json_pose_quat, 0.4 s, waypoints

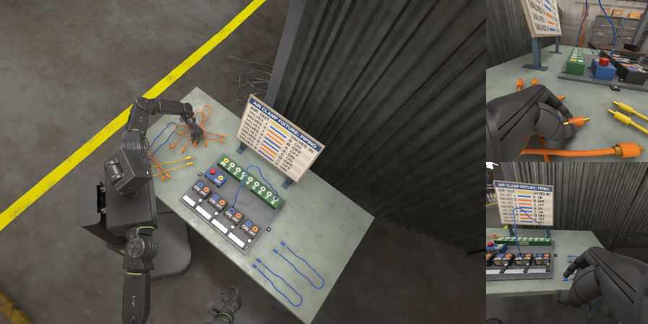R 374 -420 281, -15 55 -82, 96 26 0, 14, tips 12 20 105, 13 58 105, 5 36 63, -9 34 56, -18 33 50. L 354 424 4, -29 -66 -69, -92 40 0, 3, tips 12 -27 105, 13 -49 106, 6 -37 54, -8 -33 49, -18 -34 45. Base. Camera 291 -458 1652, 17 39 -90, 97 -20 10
{"right": {"position": [0.374, -0.420, 0.281], "rotation": [0.240, -0.580, -0.757, -0.182], "gripper": 0.014, "thumb": [0.012, 0.020, 0.105], "index": [0.013, 0.058, 0.105], "middle": [0.005, 0.036, 0.063], "ring": [-0.009, 0.034, 0.056], "little": [-0.018, 0.033, 0.050]}, "left": {"position": [0.354, 0.424, 0.004], "rotation": [0.327, 0.503, -0.771, 0.213], "gripper": 0.003, "thumb": [0.012, -0.027, 0.105], "index": [0.013, -0.049, 0.106], "middle": [0.006, -0.037, 0.054], "ring": [-0.008, -0.033, 0.049], "little": [-0.018, -0.034, 0.045]}, "base": [0.000, 0.000, 0.000]}

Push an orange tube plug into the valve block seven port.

{"right": {"position": [0.374, -0.421, 0.281], "thumb": [0.013, 0.020, 0.105], "index": [0.012, 0.058, 0.105], "ring": [-0.009, 0.033, 0.055], "little": [-0.018, 0.033, 0.049]}, "left": {"position": [0.338, 0.401, 0.002], "rotation": [0.327, 0.503, -0.771, 0.214], "gripper": 0.000, "thumb": [0.014, -0.042, 0.100], "index": [0.015, -0.034, 0.100], "middle": [0.006, -0.038, 0.052], "ring": [-0.009, -0.034, 0.048], "little": [-0.018, -0.035, 0.043]}}
